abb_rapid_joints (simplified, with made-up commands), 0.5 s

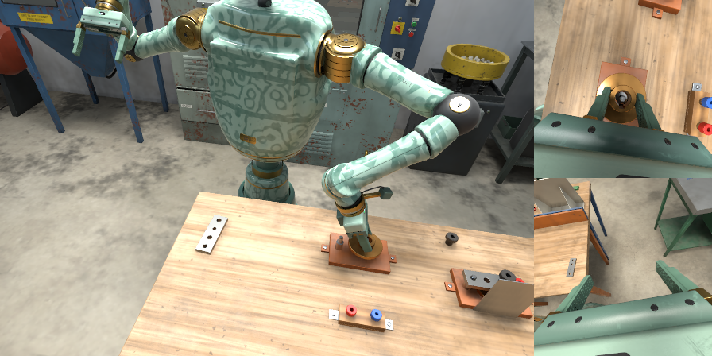R joints 0 65 59 143 -129 124 -26, 321 -373 408, 71 19 -68, 33 -94 8, 110. L joints 80 75 -111 121 -158 109 125, 297 449 67, -12 45 -88, 97 25 0, 43. Torso joints 407. Base. Camera 912 454 750, -68 -34 -65, -46 89 2
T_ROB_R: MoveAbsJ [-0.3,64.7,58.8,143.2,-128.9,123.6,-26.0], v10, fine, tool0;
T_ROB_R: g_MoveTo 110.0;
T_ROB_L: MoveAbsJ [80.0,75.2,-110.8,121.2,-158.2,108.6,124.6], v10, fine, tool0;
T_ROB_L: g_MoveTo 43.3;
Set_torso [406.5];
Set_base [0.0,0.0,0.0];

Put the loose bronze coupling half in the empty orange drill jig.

T_ROB_R: MoveAbsJ [-0.4,64.6,59.0,143.2,-129.0,123.7,-26.1], v10, fine, tool0;
T_ROB_L: MoveAbsJ [76.5,73.3,-110.8,118.6,-158.4,104.9,127.5], v50, fine, tool0;
T_ROB_L: g_MoveTo 33.2;
